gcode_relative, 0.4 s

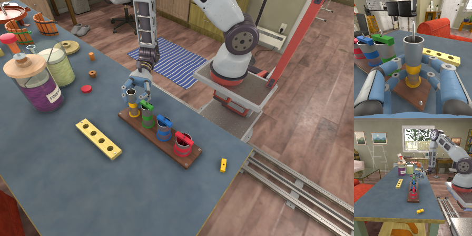R 715 -177 78, 83 47 -28, 50 -87 3, 24, tips 19 -19 146, 18 21 147, -18 20 146, -18 -20 146. Camera 1034 262 623, -52 -37 -77, -64 77 6

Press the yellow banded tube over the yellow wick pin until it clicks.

G91 G1 X-0.2 Y-0.6 Z7.7 A0.0 B0.0 C0.0 S26.1
M100 (thumb) 1.0 -28.0 13.0
M100 (index) 0.0 40.2 21.1
M100 (middle) 0.0 37.6 18.4
M100 (ring) 0.0 -37.1 19.1
